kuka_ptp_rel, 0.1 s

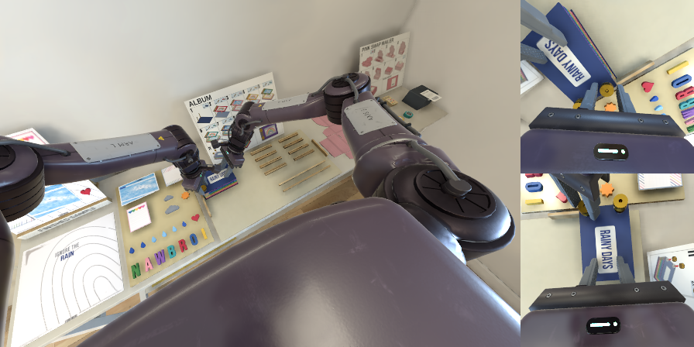R joints 79 37 -109 77 -43 19 43, 540 -112 70, 0 50 -86, 100 0 0, 34. L joints 96 -2 -130 72 -52 17 -141, 507 -3 75, -1 0 -100, -78 63 1, 34. Torso joints 804. Base. Head -31 58. Camera 115 -37 700, 45 -27 -85, -51 -86 0

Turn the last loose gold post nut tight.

L: PTP_REL {A1 -0.56, A2 1.50, A3 2.57, A4 0.70, A5 -2.14, A6 -1.93, A7 8.64}
